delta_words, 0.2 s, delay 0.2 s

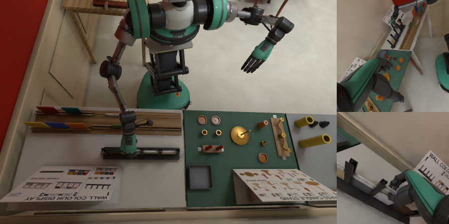R -80 977 143, 4 99 -11, 1 -11 -99, 8, tips 15 35 123, 23 58 125, 6 58 125, -10 43 56, -22 42 51. L 517 775 596, -1 100 0, 63 1 77, 90, tips 15 6 125, 21 -99 125, 4 -99 125, -12 -100 122, -28 -100 105. Base. Camera 1083, 10 93 35, 99 -10 0

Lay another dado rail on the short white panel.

R down 27 close 8t501513495i499492497m500494497r500500500l500500500 L right 0 open 1t500500500i500500500m500500500r500500500l500500500 B500500500
